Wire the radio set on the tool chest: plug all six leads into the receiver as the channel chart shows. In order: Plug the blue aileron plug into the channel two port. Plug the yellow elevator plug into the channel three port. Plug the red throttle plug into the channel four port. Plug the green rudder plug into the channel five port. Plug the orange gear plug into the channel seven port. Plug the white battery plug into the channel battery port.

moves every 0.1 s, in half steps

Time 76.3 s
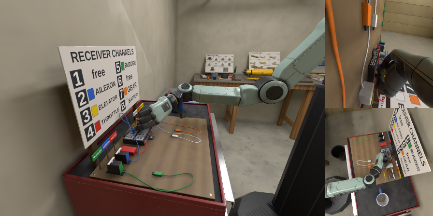C523 R473579391412546507486487402000t518544628i525569633m508554576r486552567e609545398

R497514497514500496500
hold
hold
hold
Rt507521488i504478484m500500501r500500501
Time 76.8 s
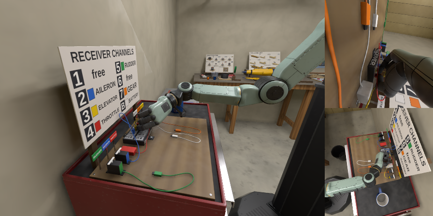C523 R473579391412547510485492401000t518544628i525569633m508554576r486552567e609545398

R499510499t506511494i502488491m500499506r500498505
R499508499t505500499i500499496m500499510r500497508
R499506499t504496501i499504498m500501509r500499506
R500502500t504496501m500501505r500499507
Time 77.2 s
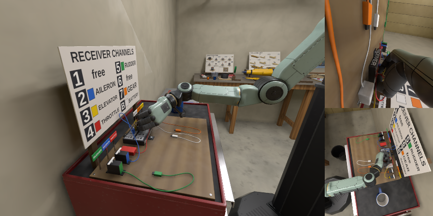C523 R473580391412547510485493401001t521542629i524570630m508554586r486549575e609545398

R500494500m500500503r500499506
R500486500503502500500t502498500
R500480500504504498500i500501500m500500502
R500478500507506495500t499500500m500499502
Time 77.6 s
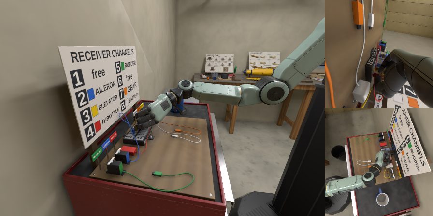C523 R473577391413548512483495402004t523540629i524572631m508553588r486548580e609545397

R497478500507508495500t499501500
R490482499505508497500
R486488501504508496500
R489494504
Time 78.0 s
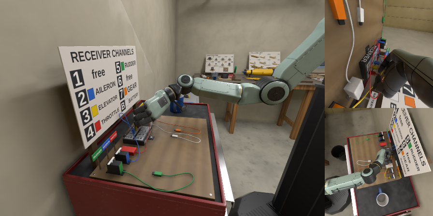C523 R471574391416550519478500403003t522540629i524573631m508552590r486548580e608545395

hold
hold
hold
hold
Rt500501500i500498500
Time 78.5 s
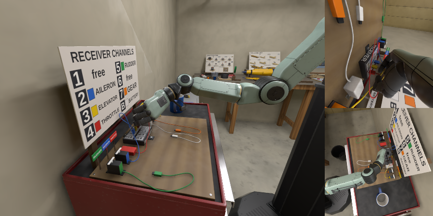C523 R471574392416550519478500403003t522540629i524573631m508552590r486548580e608545396

Rt500505500i501495500
R500502500
Rt500504500i501495500
Rt500503500i500495500
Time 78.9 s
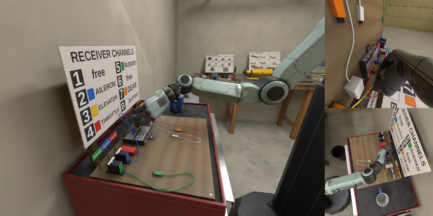C523 R471574392416550519478500403000t523545629i525567631m508552590r486548580e608545396

Rt500503500i500495500
Rt500504500i501495500
Rt500504500i501495499
Rt500505499i501495498
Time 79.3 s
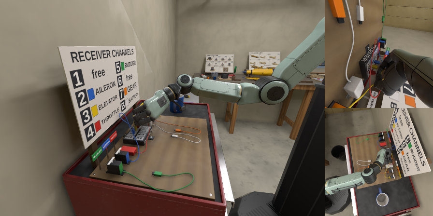C523 R471574392416550519478500403000t522547630i525564632m508552590r486548580e608545396

Rt500503498i500497498r500500499
Rt501506496i501494496m500500497r500501497
Rt501508495i502491495m500499496r500500496
Rt501509495m500500496r500500496
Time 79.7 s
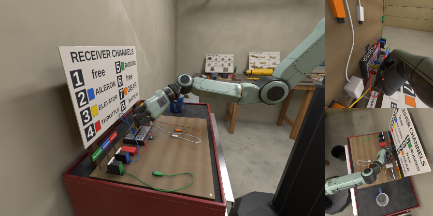C523 R471574392416550519478500403000t523548629i526563631m508552587r486549577e608545396

R500504500m500500496r500500497
R500508500m500500496r500500497
R501510499m500500496r500500497
R501512499m500500496r500501497
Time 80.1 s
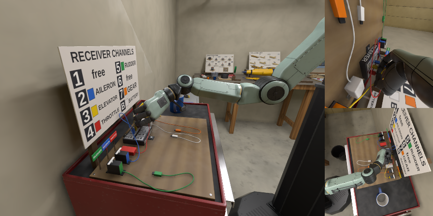C523 R471574392416550519478500403000t523548629i527562631m508552582r487548573e608545396

R500514500m500500496r500501497
R500514500m500500496r500501497
R501518499m500501497r500501497
R500520500
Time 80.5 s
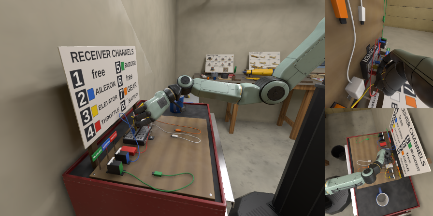C523 R471575391415550519477499403000t522547629i527562631m508552577r486550569e608545396

R500520500m500502499r500501498
R500520500501500499500r500502499
hold
hold
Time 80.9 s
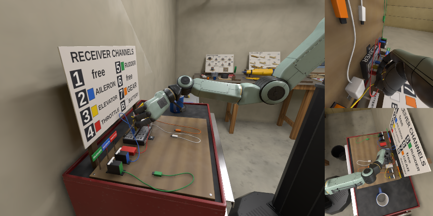C523 R471575391415550519477500403000t522548629i527562631m508554576r486552567e608545395

hold
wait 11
R500514500
R500508500t501506497i499495497m500499502r500499501
R500502500t501500498i499501498m500499506r500498505
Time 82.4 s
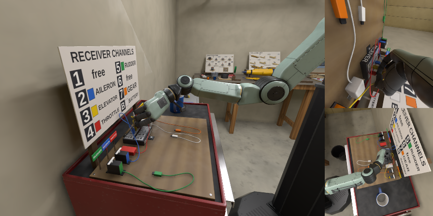C523 R471575391416550519477500403000t521548629i526562631m508554577r486551568e608545395

R503494500t501494500i499508500m500497510r500496509
R514490496t501493500i498510500m500499510r500499507
R527490494t501493501i498509501m499500507r500499507
R534488492t500497500i498504500
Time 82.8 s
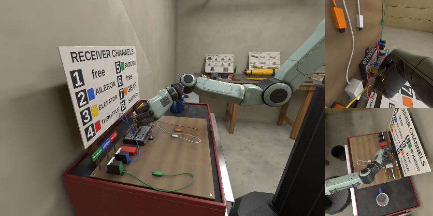C523 R475573391416550520477500403003t522540629i524572631m508552588r487549578e611547395

R534486492t500499500
R528484493494504495500m500500501
R522484493488508487500
R522484490482512481500
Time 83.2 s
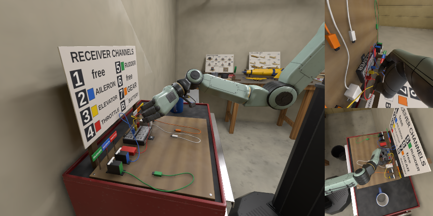C523 R481569389420557520473495404003t522540628i524573630m508552589r487548580e616549394

R522484484477518477500
R521486476471524472500
R519490466468528469500
R516496464468530467500
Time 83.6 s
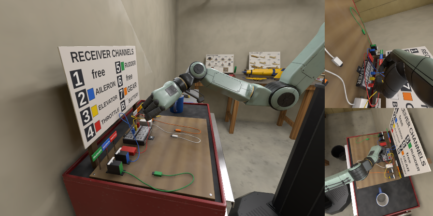C523 R487568383438577518453483413003t522540629i524573630m508552590r487548580e615550392

R513498464465532467500
R512500465465536467500
R512502465467538468500
R511500467467540468500
